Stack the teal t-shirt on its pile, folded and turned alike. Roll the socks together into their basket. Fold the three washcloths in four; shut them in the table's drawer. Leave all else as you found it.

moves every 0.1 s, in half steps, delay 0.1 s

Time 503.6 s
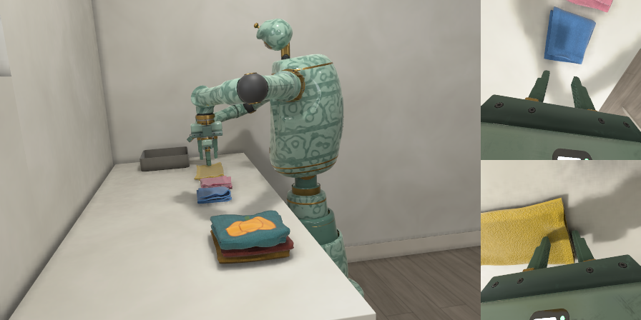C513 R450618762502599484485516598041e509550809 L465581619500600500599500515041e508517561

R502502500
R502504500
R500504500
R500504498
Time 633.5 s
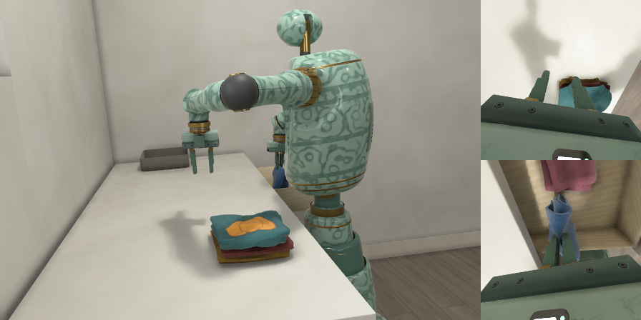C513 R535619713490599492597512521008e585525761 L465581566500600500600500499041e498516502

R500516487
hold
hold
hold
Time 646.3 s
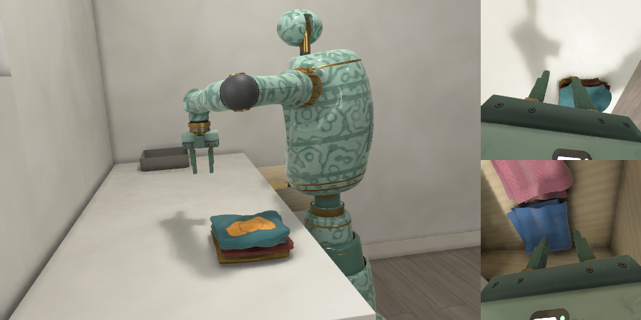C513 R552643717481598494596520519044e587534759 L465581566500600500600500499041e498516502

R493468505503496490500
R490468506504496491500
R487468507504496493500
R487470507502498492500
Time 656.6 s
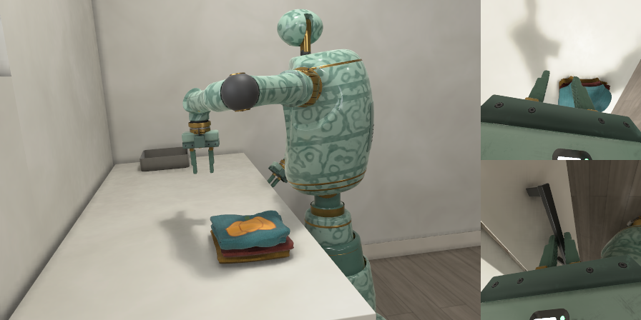C513 R520648743430566472566574510014e578542758 L465580566500600500600500499041e498516502

R479502498
R479502498
R479502498
R481502497
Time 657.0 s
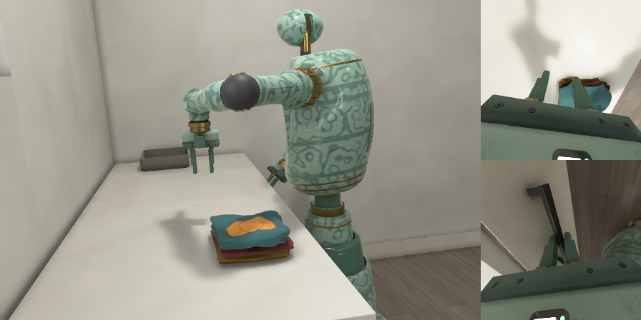C513 R518648743430566472566574510014e577542758 L465581566500600500600500499041e498516502

R481500497
R481500497
R481500497
R483500498
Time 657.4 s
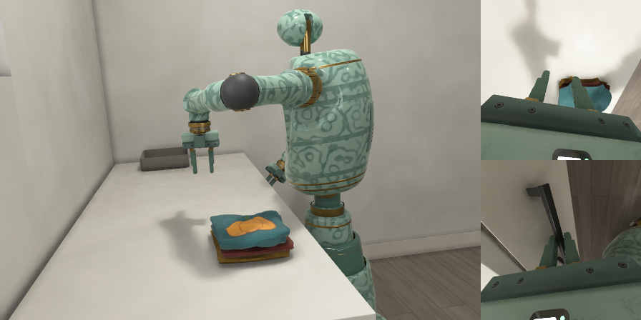C513 R516648743430566472566574510014e577543758 L465581566500600500600500499041e498516502

R483500498
R483500498
R483500498
R483500498
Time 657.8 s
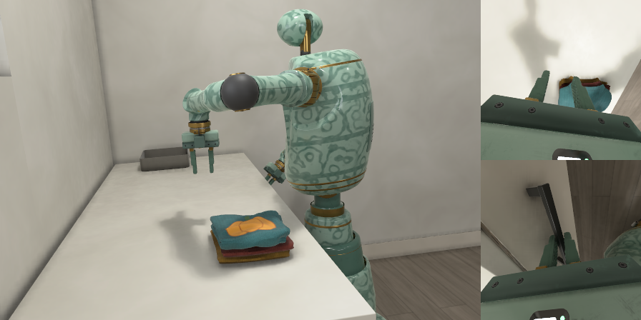C513 R514648742430566472566574510014e576543758 L465580566500600500600500499041e498516502

R480500499
R479500498
R477500497
R500500500
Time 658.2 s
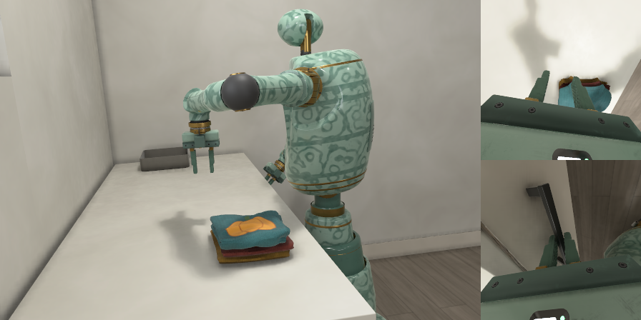C513 R514648742430566472567574510014e575543758 L465580566500600500600500499041e498516502

hold
hold
R497500501500500500500
hold
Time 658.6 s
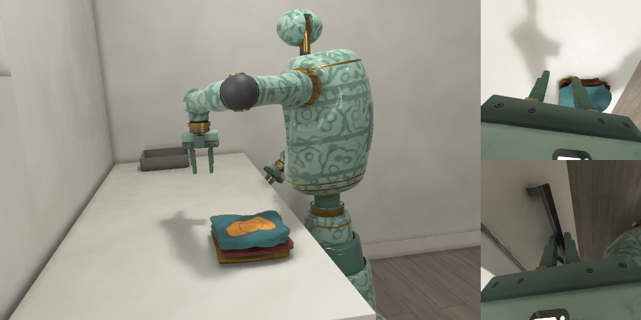C513 R514648742430566472566574510014e576543758 L465581566500600500600500500041e499516502

hold
hold
hold
R497500501501500503513
hold
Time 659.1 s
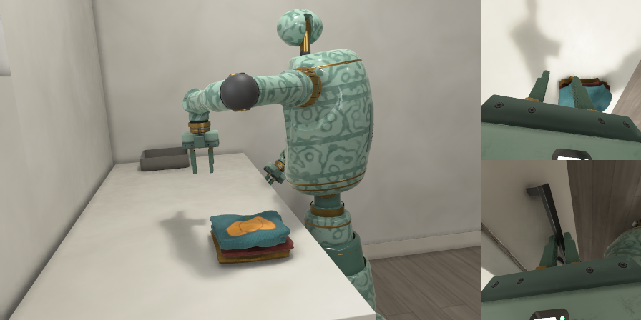C513 R514648742430566472566574510014e576543758 L465581566500600500600500499041e498516502

R498500499500500500500
hold
R502500501
hold
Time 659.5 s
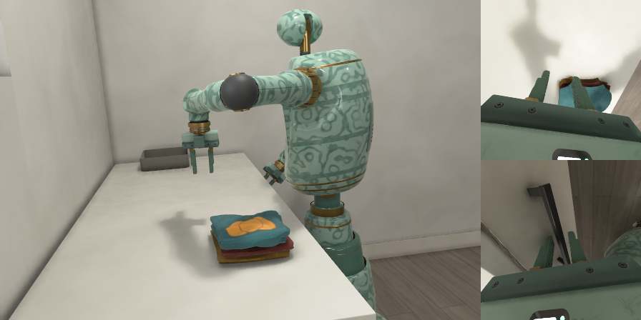C513 R513648742430565472566575510027e575544758 L465581566500600500600500499041e498516502

hold
hold
R508492502 L501500498500500500505
R517482506 L501498498500500500515
R529474510
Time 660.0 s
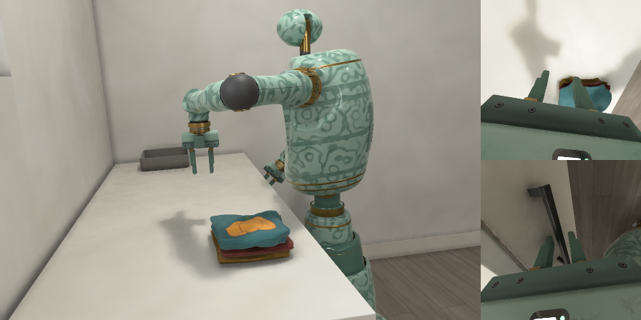C513 R514647743430565472566575510027e576543758 L465581566500600500600500499056e499516502

R534470513500500500512 L502498501500500500513
R537468512
R537466512500500500521 L500500500500500500513
R538468513
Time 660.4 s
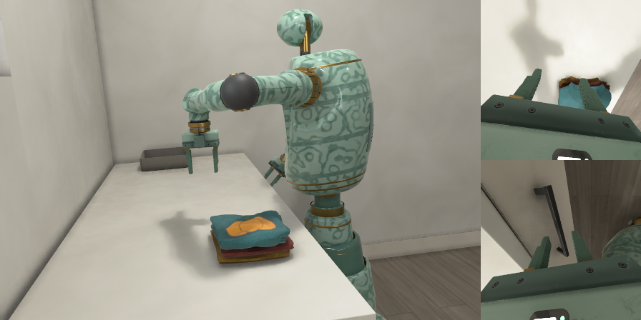C513 R522641745430566472566575510053e581537759 L465580566500600500600500499081e499516502

R538468513500500500516 L501500498500500500509
R538468513
R538468513498500499516 L500498500500500500508
R538468514 L500498500
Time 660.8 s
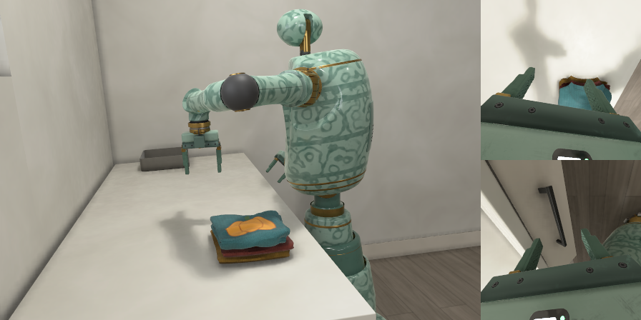C513 R530634748430566473566574510085e587529760 L465581566500600500600500500099e499516502

R537468516500500500515 L500500500500500500507
R534468517
R532468516499500502507 L500500500500500500504
R527474513
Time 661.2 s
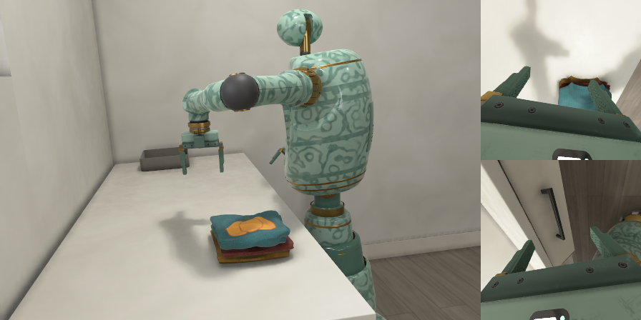C513 R537627751430566473566574510110e592522759 L465581566500600500600500500110e499516502

R520482510
R509490504
hold
hold
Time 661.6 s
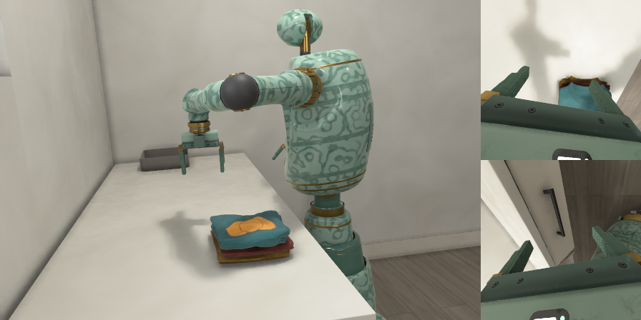C513 R541624753430566472566575510110e595518759 L465581566500600500600500500110e498516502

hold
hold
hold
hold
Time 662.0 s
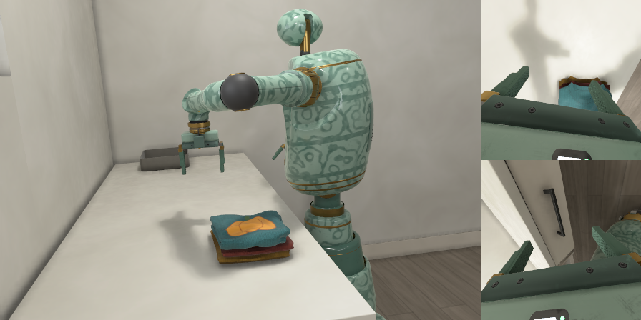C513 R541624753430566472566575510110e595518759 L465581566500600500600500499110e498516502

hold
hold
hold
hold
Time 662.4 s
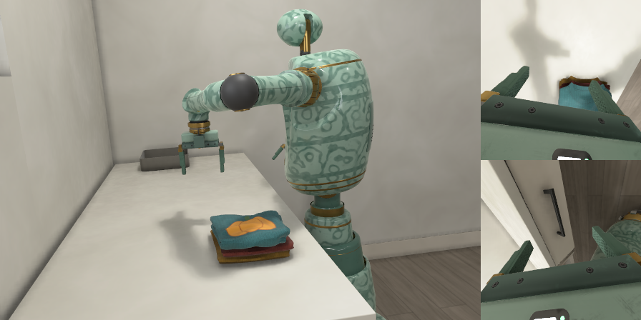C513 R541624753430566472566575510110e595518759 L465581566500600500600500499110e498516502

done
